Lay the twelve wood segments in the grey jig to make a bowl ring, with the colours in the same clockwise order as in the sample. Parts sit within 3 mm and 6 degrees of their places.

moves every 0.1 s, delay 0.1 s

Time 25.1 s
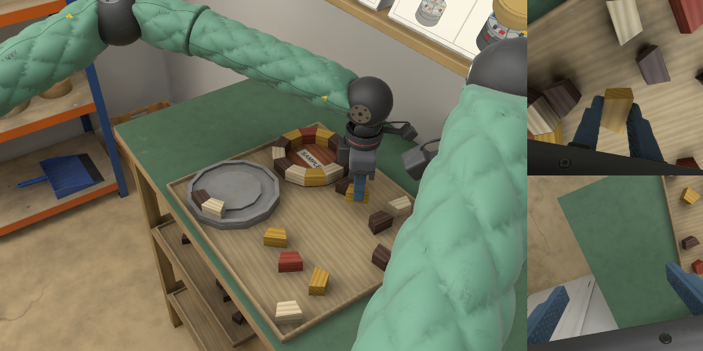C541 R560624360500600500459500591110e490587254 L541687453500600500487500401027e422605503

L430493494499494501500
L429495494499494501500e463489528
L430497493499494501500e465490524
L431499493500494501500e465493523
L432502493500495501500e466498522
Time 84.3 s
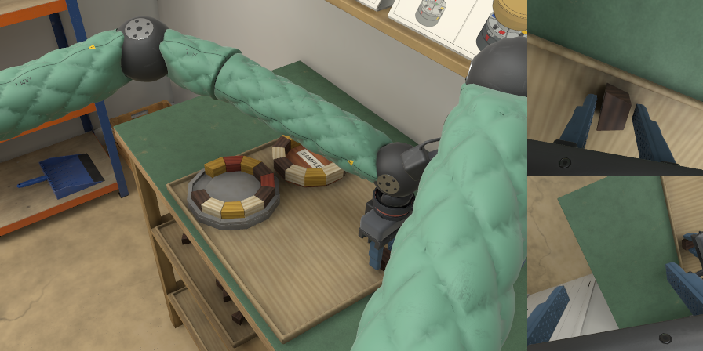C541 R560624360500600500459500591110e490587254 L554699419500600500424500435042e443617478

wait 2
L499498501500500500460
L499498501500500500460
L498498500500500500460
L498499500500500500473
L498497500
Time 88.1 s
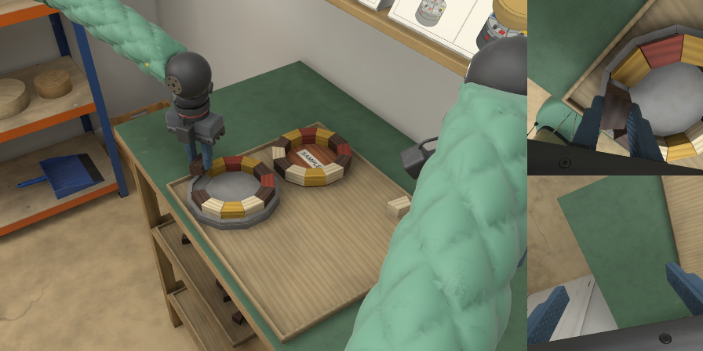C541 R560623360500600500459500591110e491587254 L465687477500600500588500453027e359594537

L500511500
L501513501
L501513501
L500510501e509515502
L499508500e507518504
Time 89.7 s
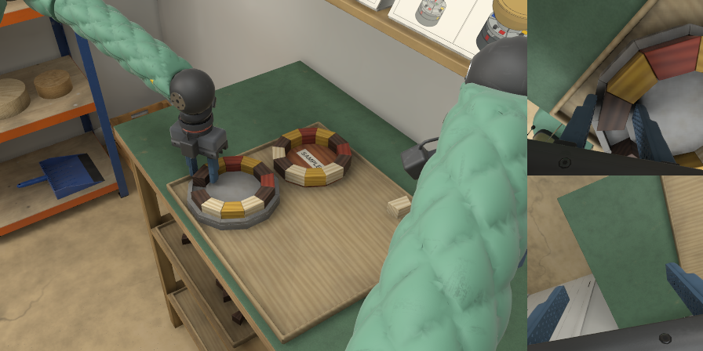C541 R560624360500600500459500591110e491587254 L465696477500600500588500453042e361602539

L501480499
L511476496500502500500
L525478494500504500500
L543486490500506500500e546493483
L556496488500508500500e559498478
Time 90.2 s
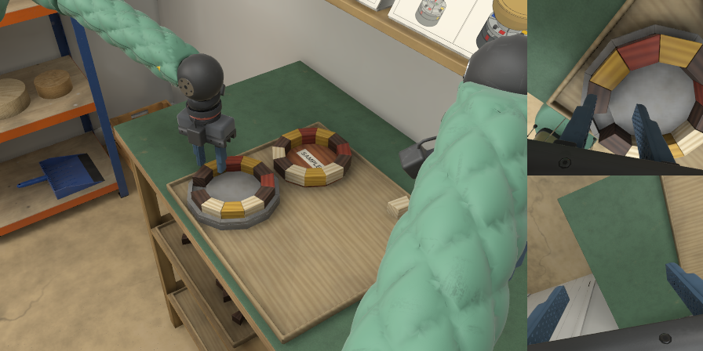C541 R559623360500600500459500591110e491587254 L472687475500600500586500449042e365599538

L563500486500511500500e565504475
L565501485500512500500e565508473
L562501486500513499500e561510471
L563501486500513499500
L562500487500513499500
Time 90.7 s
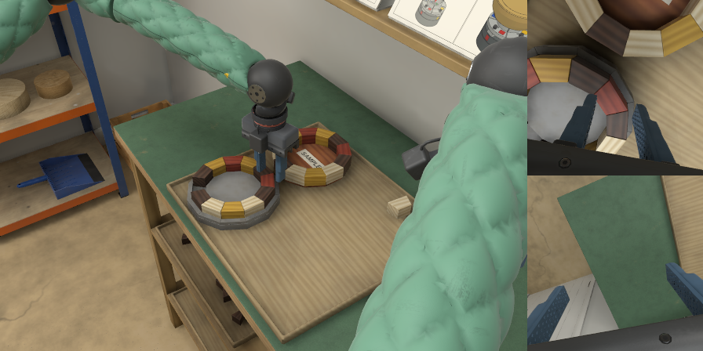C541 R560624360500600500459500591110e491587254 L508688467499600500573500431042e398600522

L563501486500514499500
L562501487501513498500
L563502487501513498500
L563501487500513499500
L563501487500512499500e556525446
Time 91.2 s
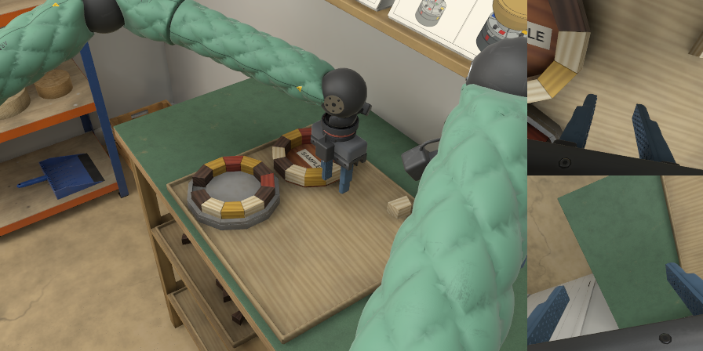C541 R560624360500600500459500591110e490587254 L538689459499600500557500418042e419606506

L562500487500511499500
L557500488501509499500
L543501491500506499500
L527500495500504498500
L512499500
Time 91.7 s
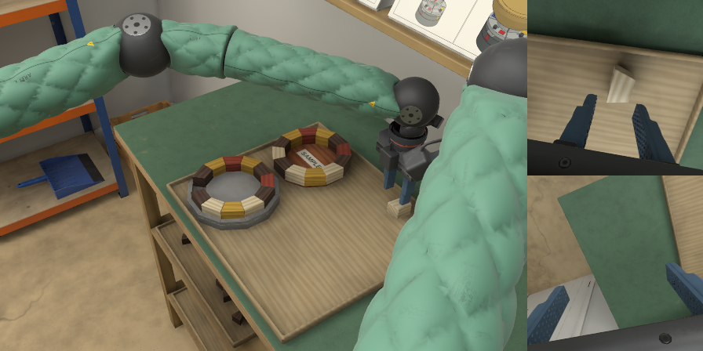C541 R560624359500600500459500591110e490587254 L566690452499600499543500410042e441616481

hold
hold
hold
L499506500
L499513501
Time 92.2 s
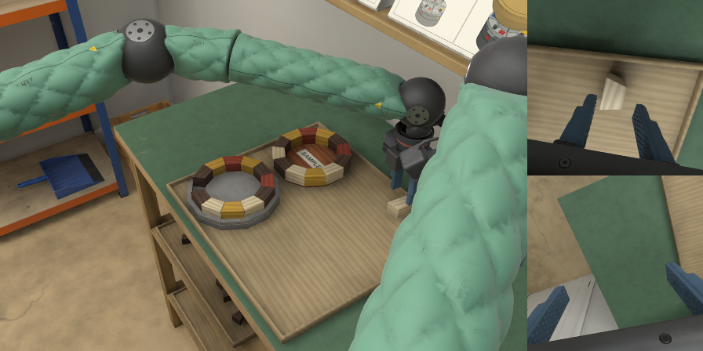C541 R560623360500600500459500591110e490587254 L568690452500600500542499409042e443617477

L498518501
L498517501500499500500
L498514501
L498508501
hold
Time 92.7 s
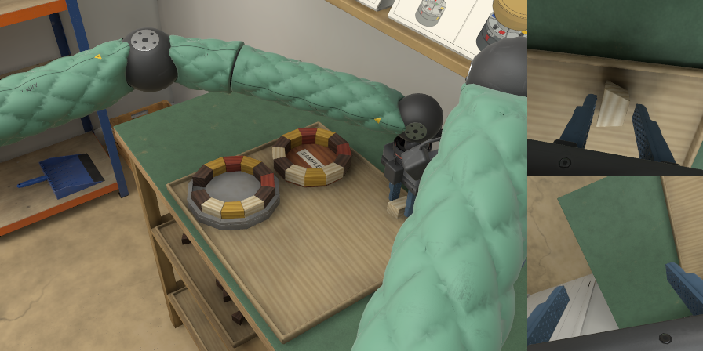C541 R560624360500600500459500591110e490587254 L568699452500600500543500410042e444622477

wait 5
L498499501
hold
hold
hold
L498498500500500500460
L498498500500500500460
L498498500500500500460
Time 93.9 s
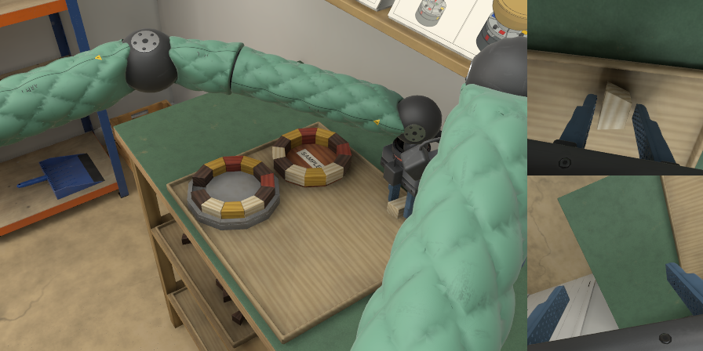C541 R560624360500600500459500591110e490587254 L568699453500600500543500410042e444623478

L498498500500500500460
hold
hold
L499493501
L499483501
L494474501500499500500
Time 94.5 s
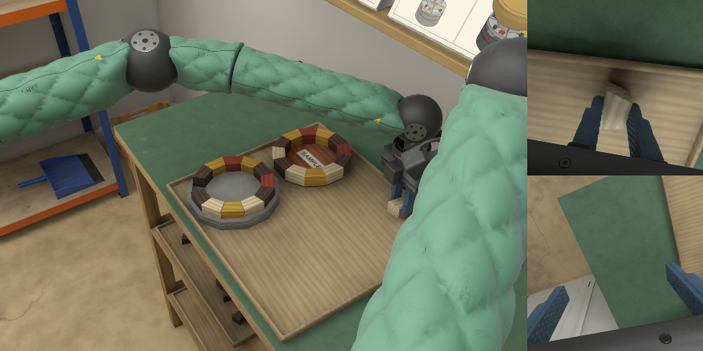C541 R560624360500600500459500591110e490587254 L568698453500600500543500410027e444622477

L485468502500497500500
L469472504500493500500
L450481507500488500500
L437491508500483500500e463480543
L431494509499480500500e460481543
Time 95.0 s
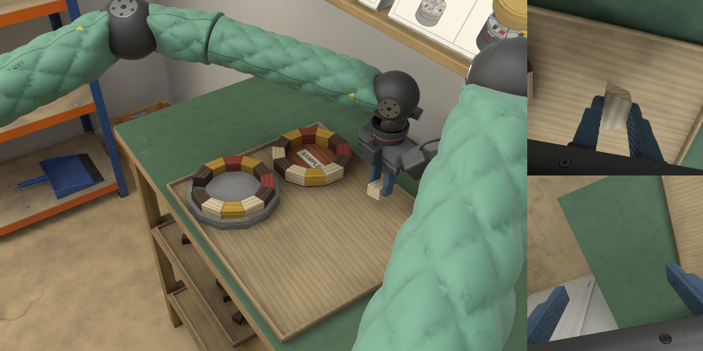C541 R560624360500600500459500591110e490586254 L554686455501600501553500416027e434611489

L429495508499477501500e459483539
L431496508499476501500e460487535
L431497508500475501500e459487532
L429497508500475501500e457487530
L430498508499475501500
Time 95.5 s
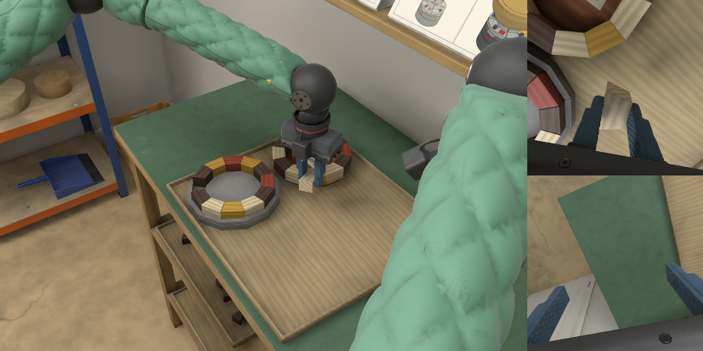C541 R560624359500600500459500591110e490587254 L519685459501600500583499444027e409598512

L430500509499475501500
L431502509499476501500
L429503509500477501500e455495522
L431502508500479501500e455496520
L431502508500480501500e453499519
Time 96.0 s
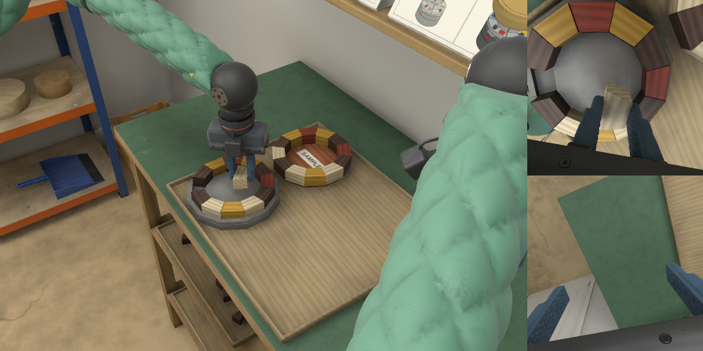C541 R560623360500600500459500591110e491587254 L480686465501600500599499487027e377592530

L441502507499484501500e459504516
L458501505499490501500
L476500503500495501500
L489500501
hold
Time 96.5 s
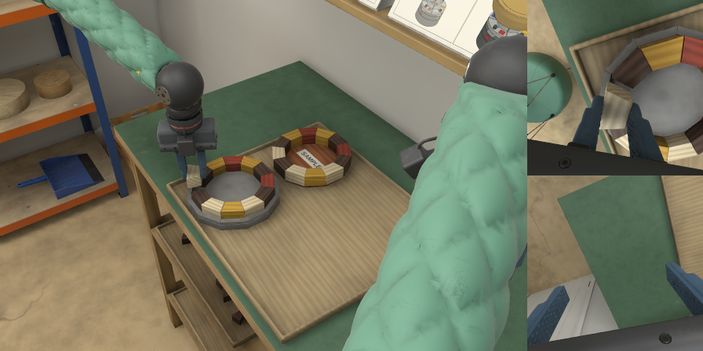C541 R560623360500600500459500591110e491587254 L462687468501600500600500503027e362592536

hold
hold
hold
L499502500
L499505500
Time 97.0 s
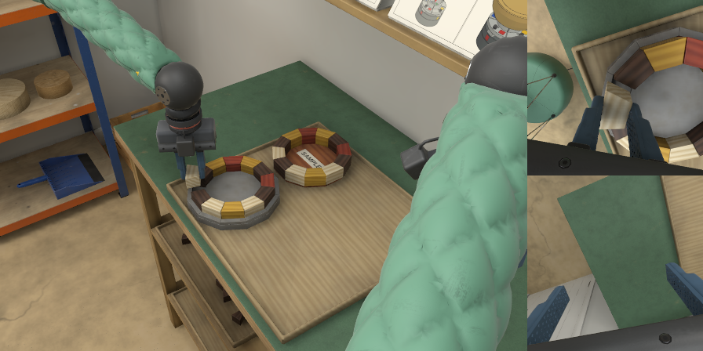C541 R560623360500600500459500591110e491587254 L461687468500600500600500503027e362592536

L500509500
L501511500
L502511500
L502508500
L501506500
